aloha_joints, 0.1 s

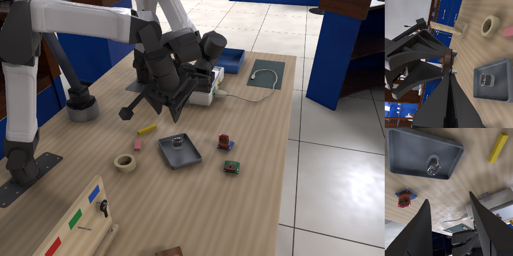R joints 34 16 86 63 68 -40, 354 -62 125, 0 44 -90, -97 20 10, 54. L joints 19 9 135 -27 21 70, 320 28 148, 0 -99 -16, -8 16 -98, 1. Camera 703 -675 581, -33 74 -58, 92 40 -1
[0.328, 0.155, 2.350, -0.468, 0.363, 1.214, 0.01, 0.585, 0.279, 1.494, 1.102, 1.196, -0.706, 0.72]

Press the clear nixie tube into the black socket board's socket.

[0.290, 0.071, 2.442, -0.482, 0.310, 1.231, 0.00, 0.608, 0.334, 1.462, 1.104, 1.292, -0.517, 0.60]
